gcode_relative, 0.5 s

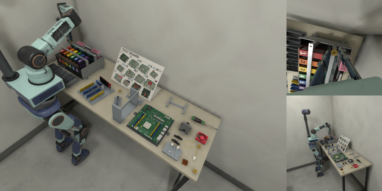R 527 366 189, 0 1 -100, 88 47 0, 35. Base. Camera -302 -895 1009, 61 31 -73, 55 -83 11

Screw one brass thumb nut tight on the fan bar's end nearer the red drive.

G91 G1 X-0.2 Y0.0 Z-0.7 A0.0 B-0.2 C62.2 S35.0
